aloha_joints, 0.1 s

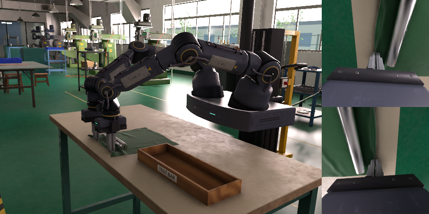R joints 12 78 34 54 -61 66 -66, 634 -144 13, 1 0 -100, 99 12 1, 2. L joints -10 81 11 49 -36 60 -50, 618 16 13, 0 0 -100, -99 -12 0, 2. Torso joints 573. Base. Camera 924 1024 410, -44 -87 -22, -89 45 2
[-0.176, 1.415, 0.194, 0.858, -0.629, 1.046, -0.865, 0.02, 0.206, 1.369, 0.593, 0.942, -1.070, 1.146, -1.156, 0.02, 0.573, 0.000, 0.000, 0.000]

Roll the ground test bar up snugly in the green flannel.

[-0.176, 1.409, 0.193, 0.870, -0.629, 1.044, -0.861, 0.00, 0.209, 1.365, 0.592, 0.950, -1.069, 1.146, -1.153, 0.00, 0.573, 0.000, 0.000, 0.000]
